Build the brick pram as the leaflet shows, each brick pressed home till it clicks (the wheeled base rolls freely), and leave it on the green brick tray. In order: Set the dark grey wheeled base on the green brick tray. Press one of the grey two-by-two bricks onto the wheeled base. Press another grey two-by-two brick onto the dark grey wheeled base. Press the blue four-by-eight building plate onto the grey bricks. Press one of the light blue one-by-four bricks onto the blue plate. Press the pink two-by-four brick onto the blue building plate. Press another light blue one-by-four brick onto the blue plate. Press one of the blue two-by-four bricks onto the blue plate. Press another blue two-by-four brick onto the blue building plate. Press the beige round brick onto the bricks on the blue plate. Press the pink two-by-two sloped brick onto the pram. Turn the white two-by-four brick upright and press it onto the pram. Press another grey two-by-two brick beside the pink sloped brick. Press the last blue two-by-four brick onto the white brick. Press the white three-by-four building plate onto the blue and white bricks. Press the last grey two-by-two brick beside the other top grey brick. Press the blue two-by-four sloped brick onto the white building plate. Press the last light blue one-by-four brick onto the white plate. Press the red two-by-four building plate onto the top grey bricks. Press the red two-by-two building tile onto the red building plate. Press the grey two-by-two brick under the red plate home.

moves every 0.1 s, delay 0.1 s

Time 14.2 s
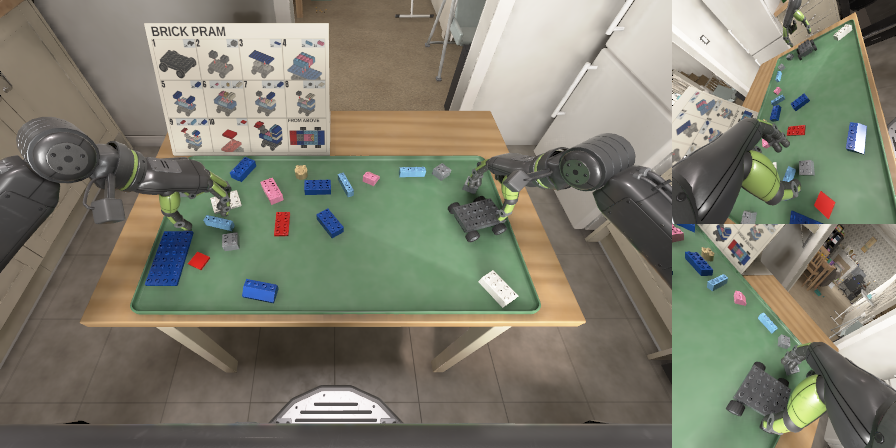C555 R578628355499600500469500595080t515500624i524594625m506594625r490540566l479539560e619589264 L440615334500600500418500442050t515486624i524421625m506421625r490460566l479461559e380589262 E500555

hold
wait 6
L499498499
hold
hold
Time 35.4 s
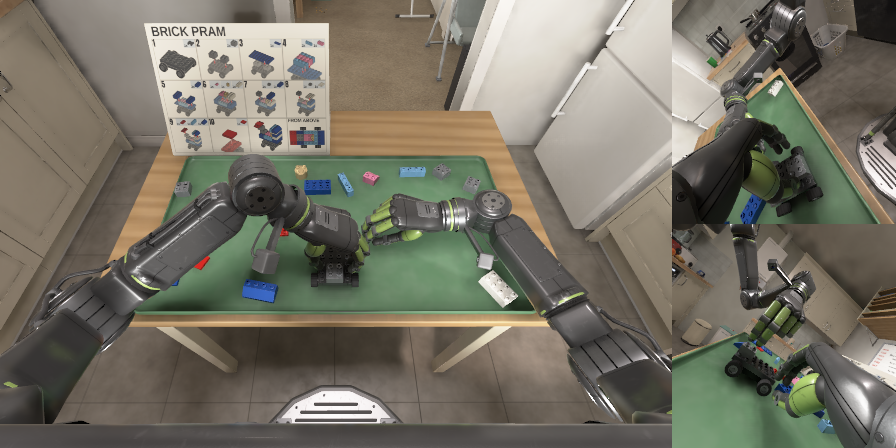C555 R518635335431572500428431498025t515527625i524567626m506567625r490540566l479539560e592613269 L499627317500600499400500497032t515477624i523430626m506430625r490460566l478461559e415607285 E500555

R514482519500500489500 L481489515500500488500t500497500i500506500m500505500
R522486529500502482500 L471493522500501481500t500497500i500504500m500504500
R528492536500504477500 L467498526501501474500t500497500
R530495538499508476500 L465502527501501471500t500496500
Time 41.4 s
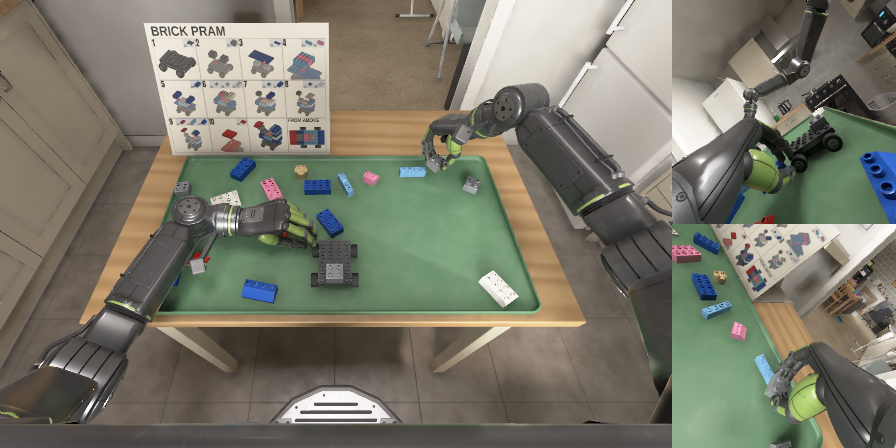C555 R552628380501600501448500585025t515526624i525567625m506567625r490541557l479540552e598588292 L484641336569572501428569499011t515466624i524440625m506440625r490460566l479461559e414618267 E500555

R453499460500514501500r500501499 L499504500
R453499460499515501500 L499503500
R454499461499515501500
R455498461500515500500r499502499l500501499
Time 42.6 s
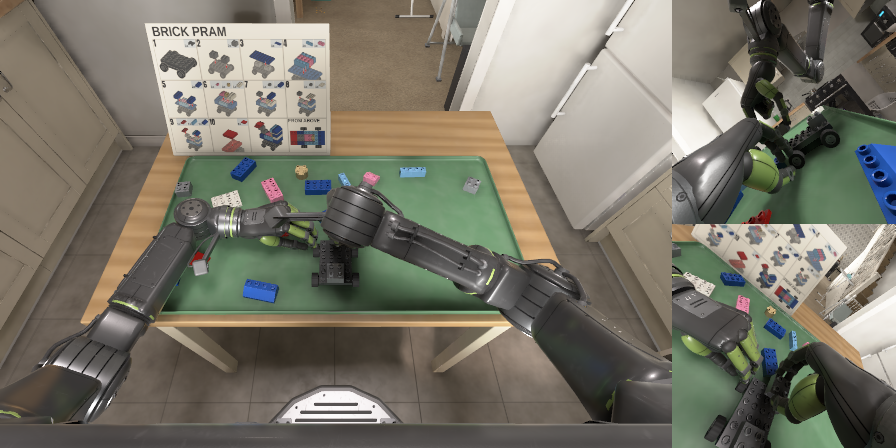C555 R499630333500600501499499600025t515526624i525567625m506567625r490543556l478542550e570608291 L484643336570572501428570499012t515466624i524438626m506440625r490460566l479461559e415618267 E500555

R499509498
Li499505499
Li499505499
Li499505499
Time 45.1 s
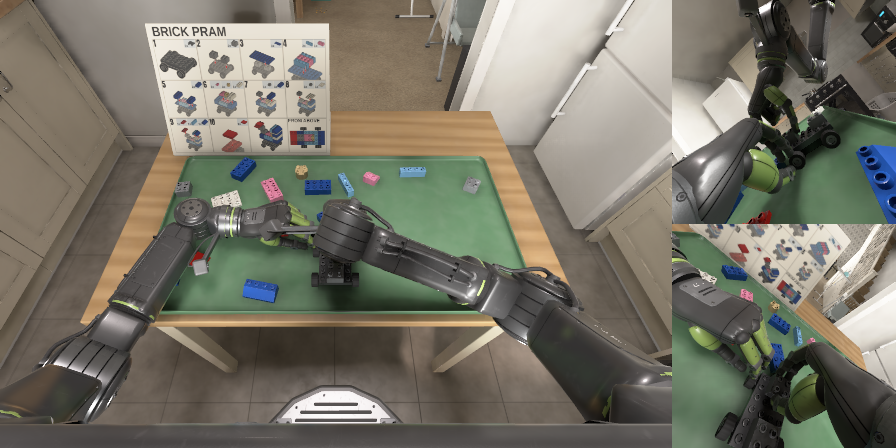C555 R499635333501600502500498600025t515526624i525567625m506567625r490543556l478542550e569610289 L484642336570572501428570499011t515466624i524440625m506440625r490460566l479461559e415618268 E500555

hold
R500500499500499500500t505533487i496482494 Li498507498
R500500498500498500500
hold
hold
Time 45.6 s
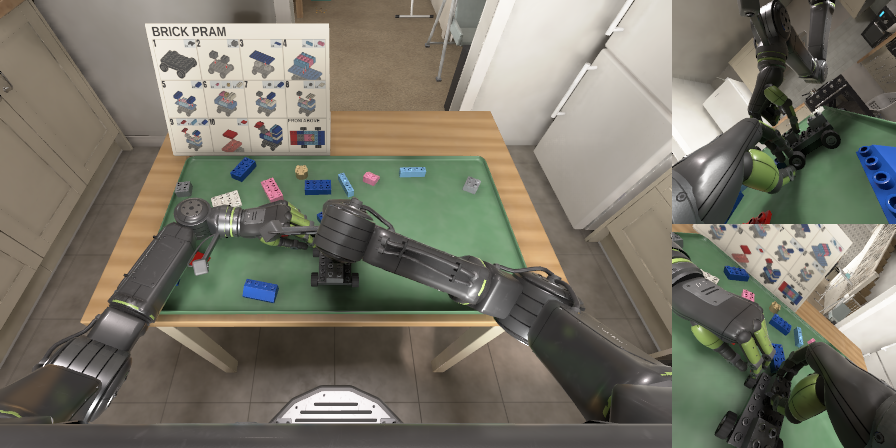C555 R499635333501600502499498600025t515527624i522567625m506567625r490543556l478542550e570610289 L484642336570572501428570499011t515466624i523440625m506440625r490460566l479461559e415618268 E500555

R501502499
R501504499
R501507499499501500500
R501510499
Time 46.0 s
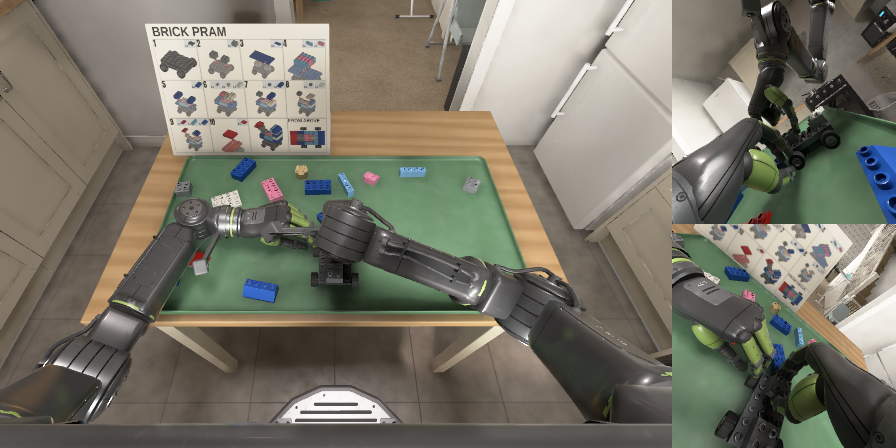C555 R499635333501600502499498600025t515526624i522567625m506567625r490543556l478542550e570610289 L484642336570572501428570499011t515466624i523440625m506440625r490460566l479461559e415618268 E500555

R501509499
hold
R501503499
R501499499
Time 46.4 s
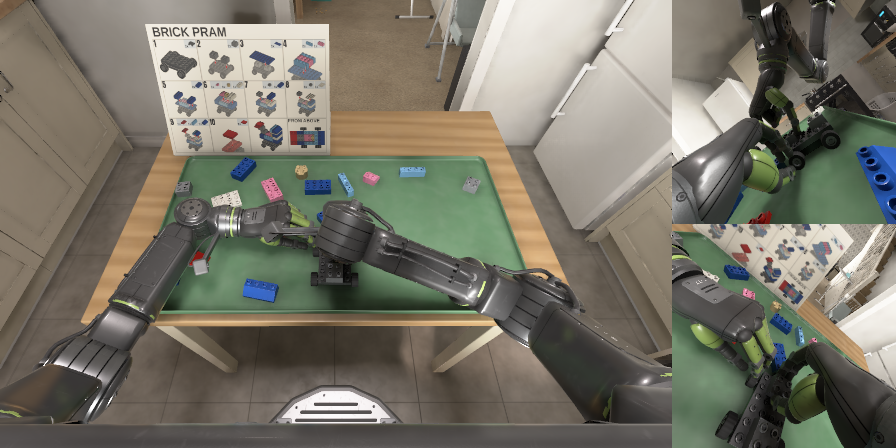C555 R499636333501600501499499600025t515526624i522567625m506567625r490543556l478542550e570610289 L484642337570572501428570499011t515466624i523440625m506440625r490460566l479461559e415618268 E500555

R501499499 Li500506498
hold
hold
hold
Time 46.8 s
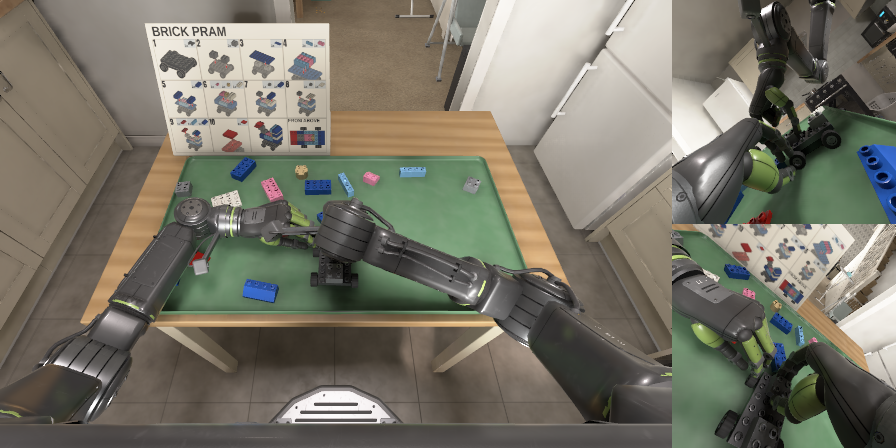C555 R499636333501600501499499600025t516526624i522567625m506567625r490543556l478542550e570610289 L484642336570572501428570499011t515466624i524440625m506440625r490460566l479461559e415618268 E500555

hold
Rt503532488i499482494 Li498506498
Rt502519495i500490497m500491497
Rt500502500i500499500m500499500
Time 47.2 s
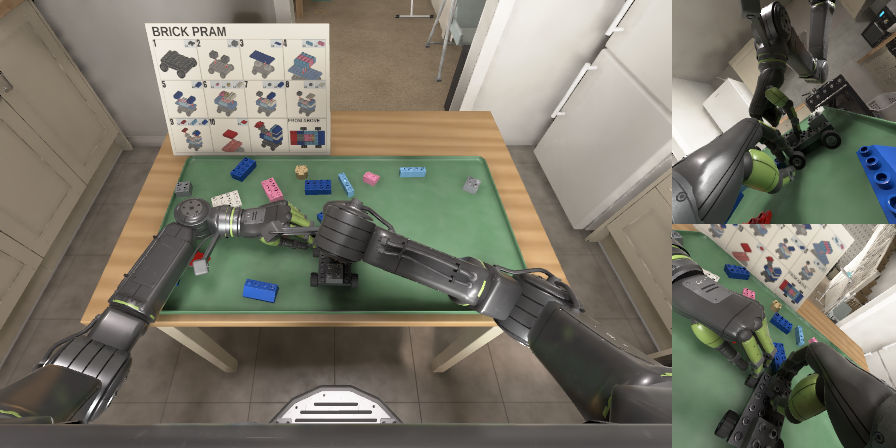C555 R499636333501600501499499600026t516526624i523567625m506567625r490543556l478542550e570610289 L484642336570572501428570499011t515466624i524440625m506440625r490460566l479461559e415618268 E500555

Rt500498500i499502500m500502500
Rt500497500i499504500m500504500
Rt500491500i499509500m500509500r500499502l500499501
R500499499t500491500i501509500m500509500r500498504l500499503
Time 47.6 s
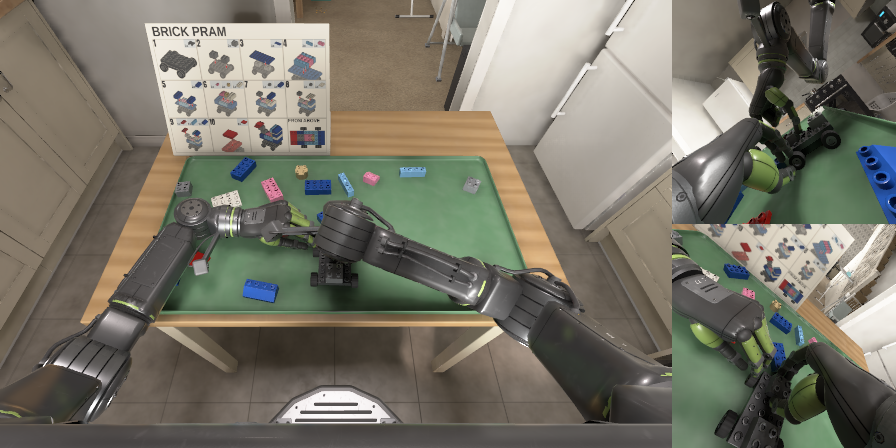C555 R499636333501600501499499600035t516522624i522572625m506572625r490543556l478542551e570610289 L484642336570572501428570499011t515466624i523440625m506440625r490460566l479461559e415618268 E500555

Rt499495500i501504500m500505500r501496505l501498506
Rr500498506l501499504
R500496499i501499500m500499500r500499503 L500500498
R500492499t500501500r500500502l500500502 L499498498
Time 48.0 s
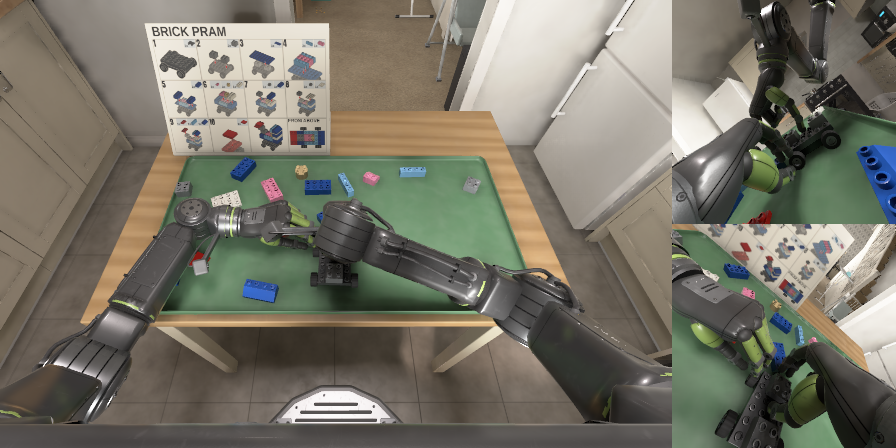C555 R499635333501600501499499600045t515517624i523576625m506577625r490540562l478540556e570610289 L484642336570572501428570499011t515466624i523440625m506440625r490460566l479461559e415618267 E500555

R500487499r500500502 L497495499
R500483500 L494493499i500504498
R501484499r500500502l500500502 L494492499i501499500
R501491499r500500502 Li501495502
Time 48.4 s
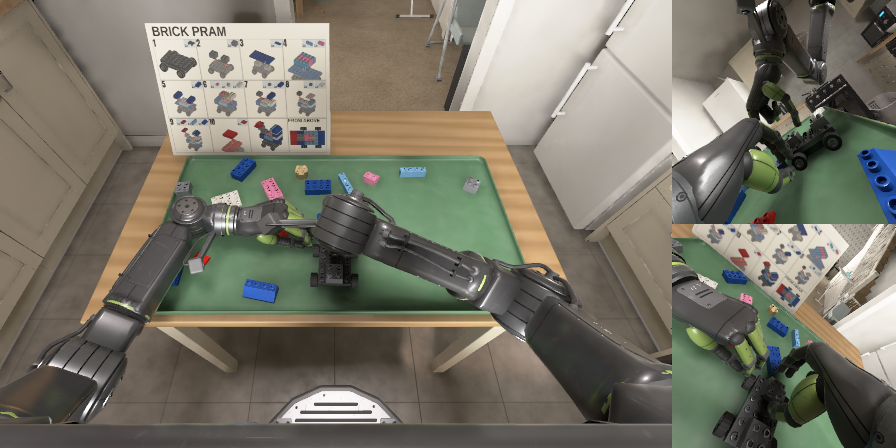C555 R499629333501600501499499600044t515517624i524576626m506576625r490540564l478540558e569608290 L482640336569572501428569499009t515466624i523445623m506440625r490460566l479461559e413617267 E500555

R501497499
Rl501500501 L501499499i500497501
hold
Rl501499501 Li500499500
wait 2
L502499499
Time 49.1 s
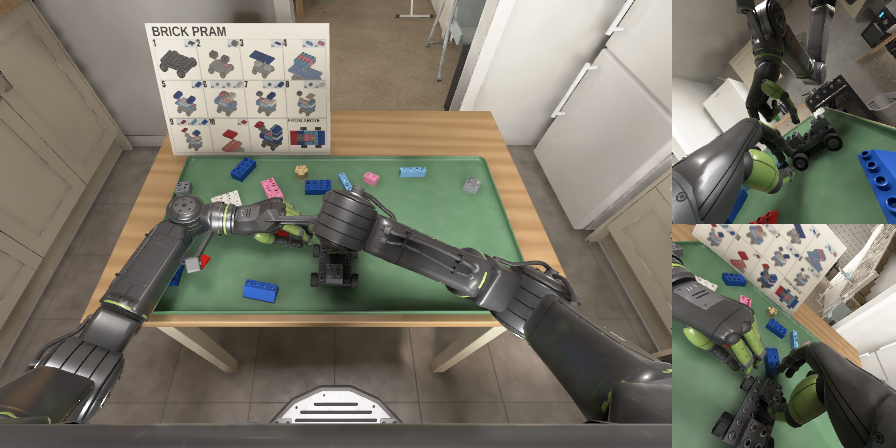C555 R499629333501600501499499600044t515517624i524576626m506576625r490540566l479539560e568608291 L482640336569572501428569499011t515466624i524440625m506440625r490460566l479461559e413617267 E500555

hold
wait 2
Lt499501501i500498501
Lt499510502i500488503m500505496
Lt499525503i498472503m499517477
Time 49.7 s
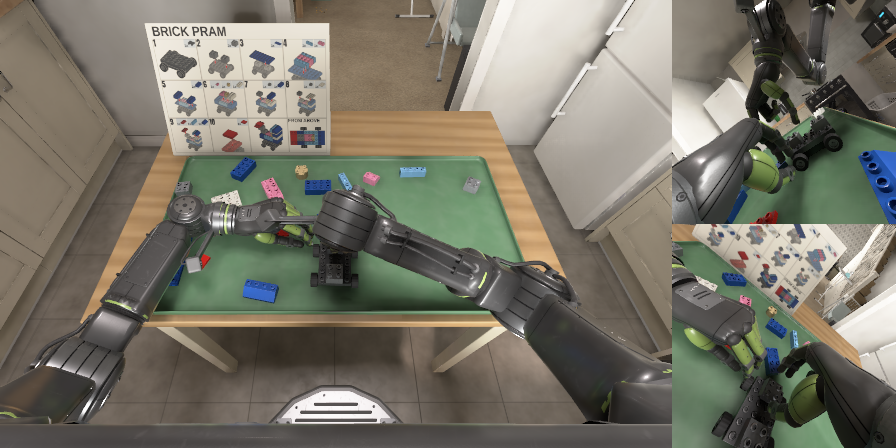C555 R499629333501600501499499600044t515517624i524576626m506576625r490540566l479539560e568608291 L482640336569572501428569499013t515467625i524438626m506440625r490460566l479461559e413617267 E500555

Lt500538500i495463499m500518460
Lt501536496i492468495m500509462
Lm501499473
L499502499500500501500t500524495m501498487
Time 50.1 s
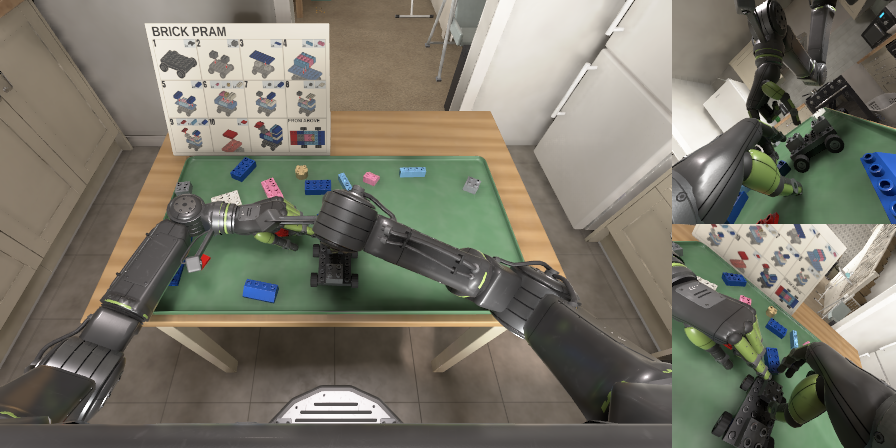C555 R499629333501600501499499600044t515517624i524576626m506576625r490540566l479539560e568608291 L482639336570572501428570499049t515493627i517399626m506458583r490460566l479461559e413617267 E500555

Lt501524495
Lt500526493
L499506498t500527492
R500498500t500507500i500492500m500493500 L499506498t499508498i499507501
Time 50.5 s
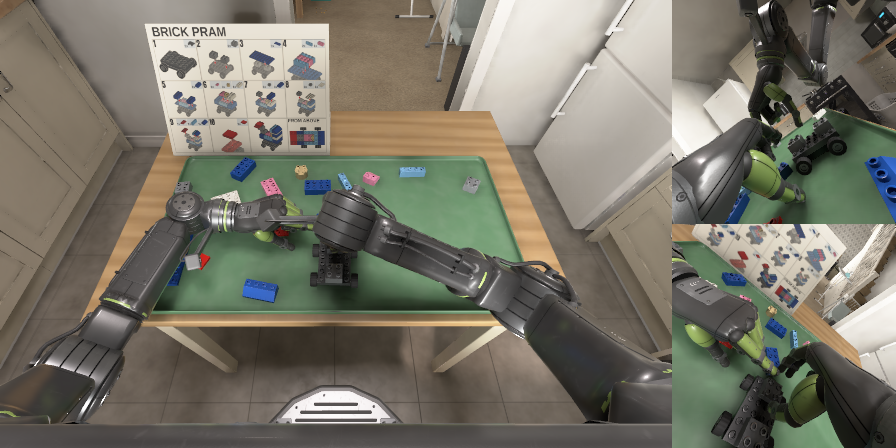C555 R499629333501600501499499600044t515517624i524576626m506576625r490540566l479539560e568608291 L482638337569572502428569499057t515499626i516397625m507457574r490460566l479461559e413617268 E500555

R500492500500499500500t500512500i500488500m500488500e502495505 L499501498t500497497i500512501
R501487500501495500500t500512500i500487500m500488500 L496493498499500501500t500494495i500511500
R506487499501485500500t500511500i500494500 L485483497500500504500t500493492
R511491499501475500500t500504500i500495500m500495500 L471479496501500509500t500493492i500507489
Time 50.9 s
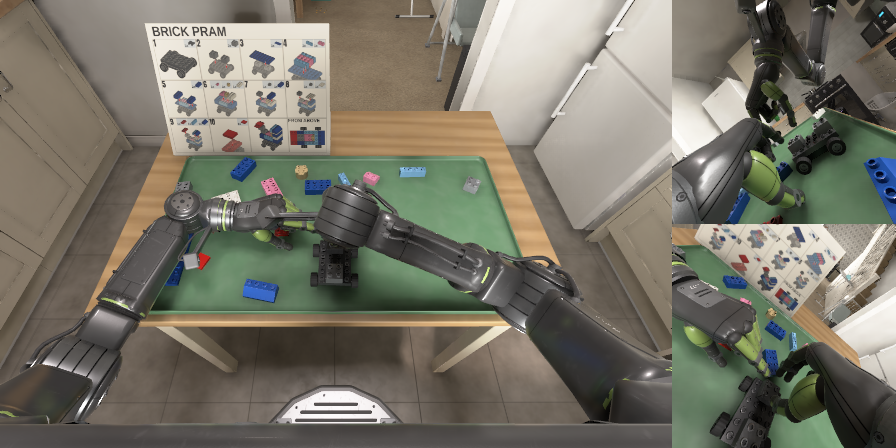C555 R499626333501600502493499600021t515528625i524564626m506564625r490540566l479539560e572606292 L481636336568573501427568498047t515496622i515410626m507457574r490460566l479461559e410616267 E500555

R515494499501468501500t500503500 L458485495500500514500t500496494i500507489
R516497500502464501500t500503499i499495499m500497499l500500499 L449493495500500517500t500495492i500503492
R516499500504462502500t501512497i499493498m500494498r500501498l500500498 L445497495500500519500t500497496i500501497
R516499500504463504500t500501500i500500499m500499500r500501500l500501500 L445498495500500520500t500492496i500507499m500500499r500500499l500500499
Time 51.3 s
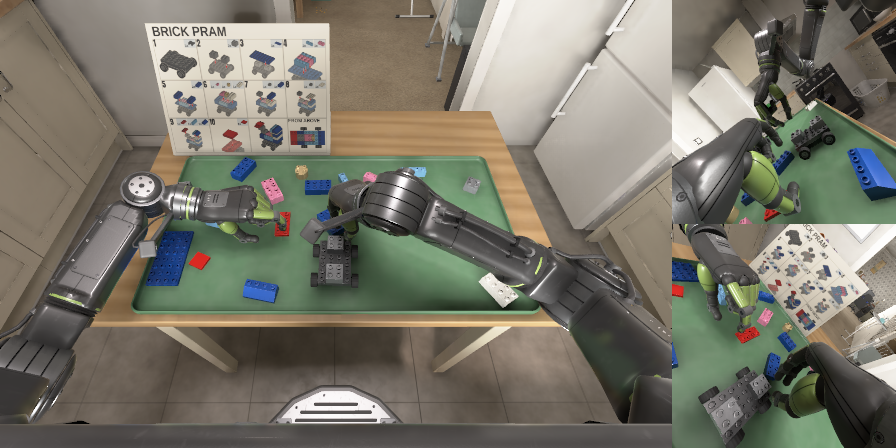C555 R505624333499600504447496585011t515534624i523559625m506560625r490540566l479539559e591600289 L460632334550586502414550498036t515488613i515417616m507457574r490460566l479461559e396607265 E500555

R516500500505463506500i501502501m500501501r500500501l500500501 L446498496500500521500t500499499i500502498m499500500r499500500l500500501
R517500500506464509500l500500501 L448498495499500521500t500495498i500504500m500500499r500500499l500500499
R518500501505468511500 L451498495499500519500t500492498i501507499m500500497r500500497l501500497
R519500502505472513500 L454498496500500516500t500490498i501510499l501500497
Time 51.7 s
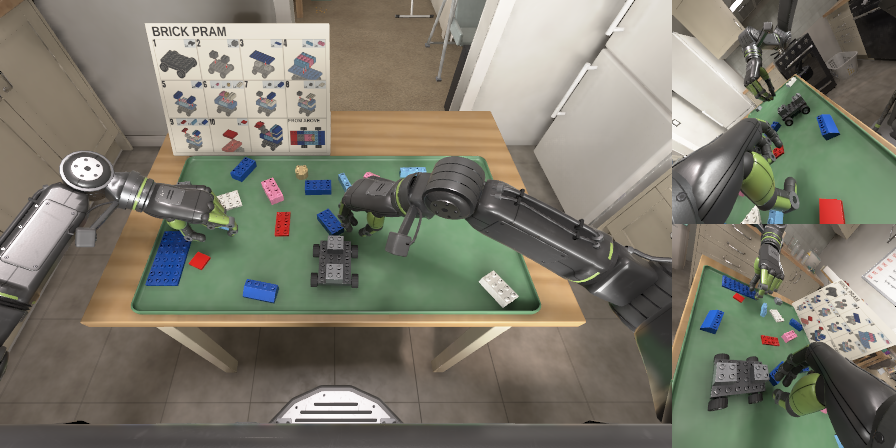C555 R511624333486599508412484545011t515534624i524560626m506560625r490540566l479539560e606592283 L436631333522598501403522498029t515484610i515422614m506457574r490460565l478461559e385596263 E500555

R517504502505476516500 L458499497500500514500t501494499i501507499m500500497r500500497l501499497
R516509501504479520500e501519480 L462500497500500511500t500509501i499492498m500500503r500500502l500500502
R514513500503481522500e486537478 L467501497500501509500r500500502l500500502
R510519499503485525500e476543479 L478505497500500506500
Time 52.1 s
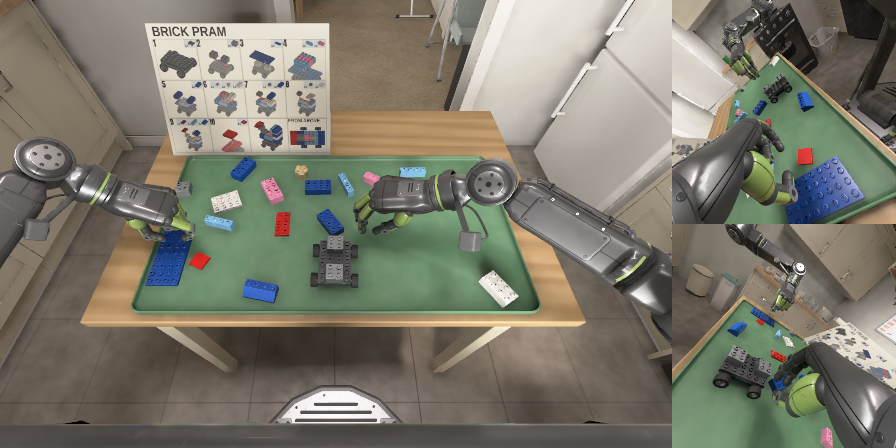C555 R517626335459591505410459512011t515534624i524560626m506560625r490540566l479539560e607598275 L417632331504600501400504498025t516481610i516425613m506457572r490460564l479460557e380590261 E500555

R506522499502490526500 L489508498500500503500r500500502l500500502
R503520499502495520500 L496506499
R501513499501499512500
R501506498
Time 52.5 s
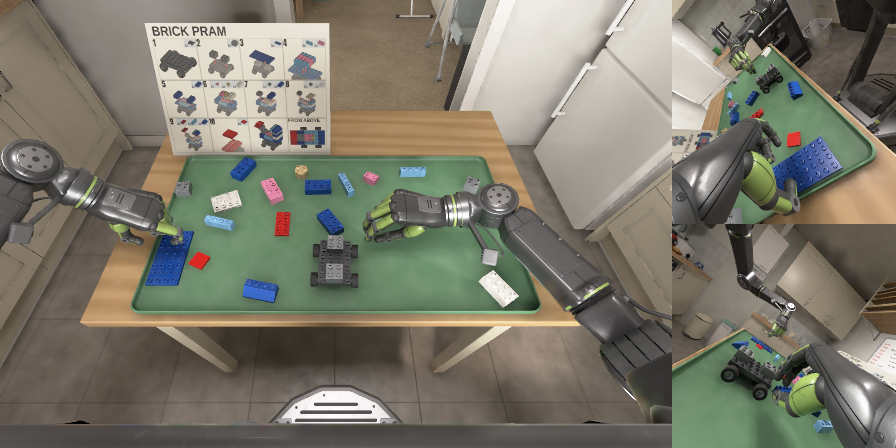C555 R519634335432573502427432501011t515534624i524560626m506560625r490540566l479539560e598610269 L412634331499600501400499498034t515487610i515419612m506456574r490460566l479461560e380590260 E500555

R500501498
hold
hold
L501499499
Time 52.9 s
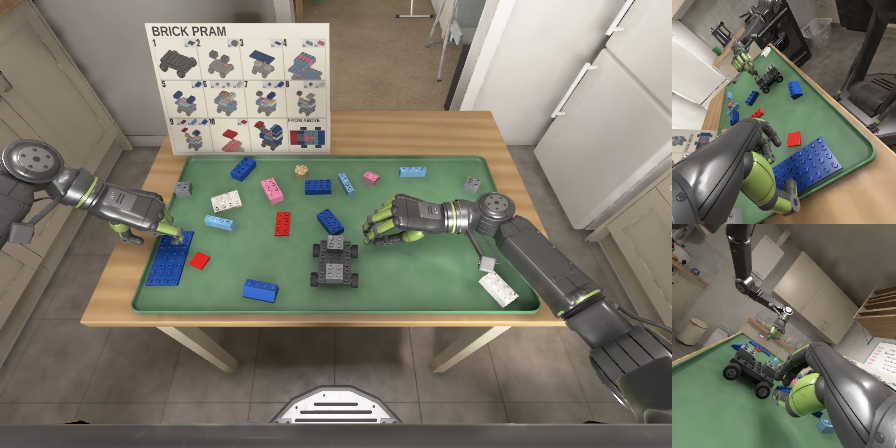C555 R518635335430572501428430501011t515534624i524560626m506560625r490540566l479539560e598610269 L412634331499600501400499498034t516487610i515419612m506456574r490460566l479461560e380590261 E500555

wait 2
L507499499500500498500t500503505i500494508
L514499499500500495500t500507510i500495510
L521501499500500491500t499507510
L525503500500499488500i500498504
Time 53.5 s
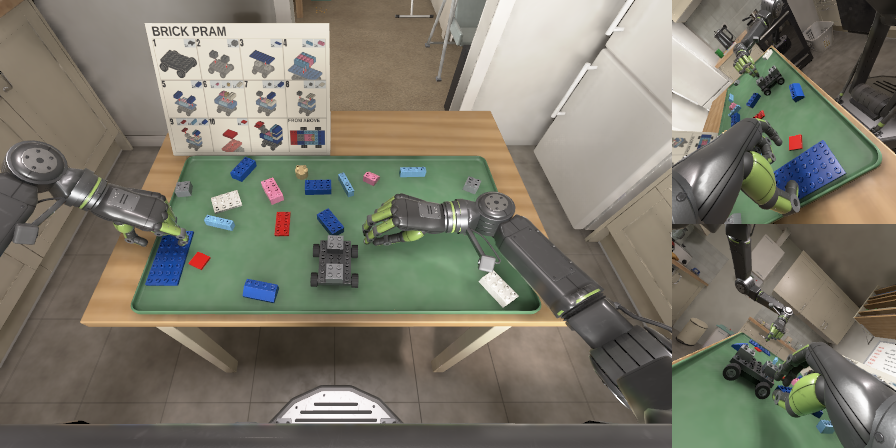C555 R518635335430572501428430501011t515534624i524560626m506560625r490540566l479539560e598610269 L416634331504600500400504498042t516492618i515414620m506456574r490460566l479461560e381592261 E500555

L517508499500499490500i500498501
L507512499500500494500
L501512499e502503500
L501510499
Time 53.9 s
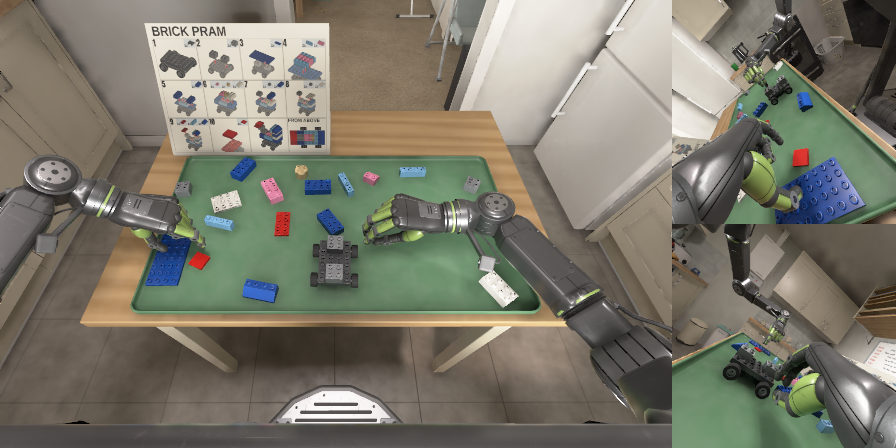C555 R518635335430572501428430501011t515534624i524560626m506560625r490540566l479539560e598610269 L422639331517599500401517497045t514494622i515412622m506456574r490460566l479461560e383595260 E500555

L500507499
L501505499
L502502502
L503500504
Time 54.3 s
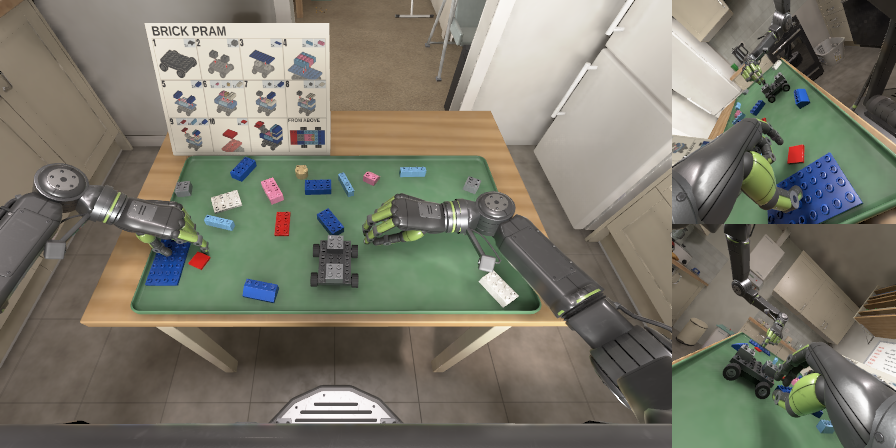C555 R518635335430572501428430501011t515534624i524560626m506560625r490540566l479539560e598610269 L422642331517599500401517498045t514494621i515412622m506456574r490460566l479461560e384596261 E500555

L505499508
L508498510t499500500
L509498511
L508499512t498500500
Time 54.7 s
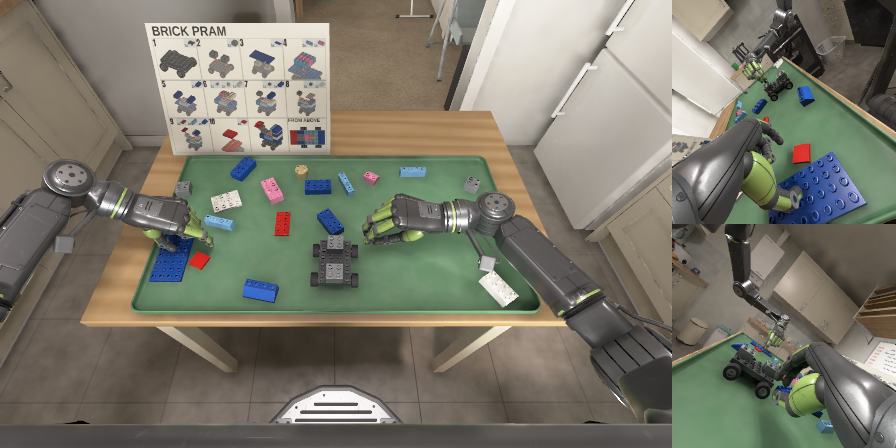C555 R518635335431572501428431501011t515534624i524560626m506560625r490540566l479539560e598610269 L425642335517599500401517498045t514494621i515412622m506456574r490460566l479461560e387597265 E500555

L508499511t500501500
L507499509
L505499507t501500500
L504498505
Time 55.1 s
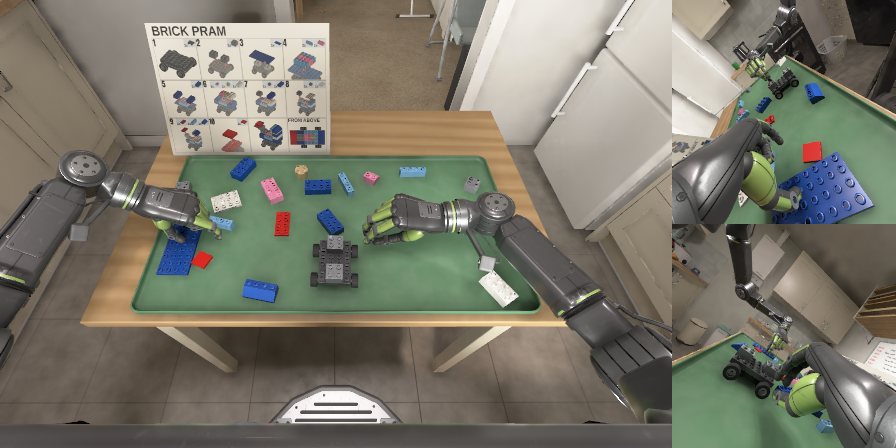C555 R518635335430572501428430501011t515534624i524560626m506560625r490540566l479539560e598610269 L428642340517599500401517498046t514495621i515412622m506456574r490460566l479461560e390598270 E500555

L503495503
L501491500t499500500
L500488499
L500487499
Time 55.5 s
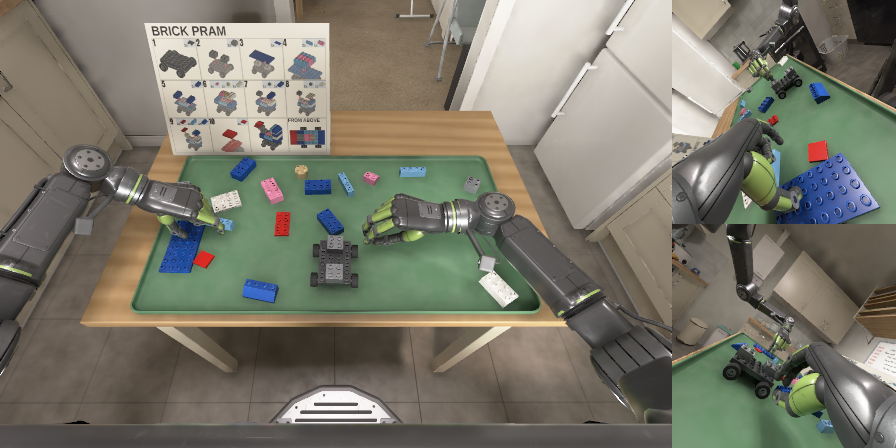C555 R518635335430572501428430501011t515534624i524560626m506560625r490540566l479539560e598610269 L428640341517599500401517498045t514495621i515412622m506456574r490460566l479461560e390597270 E500555

L500491499
L500496499
hold
hold
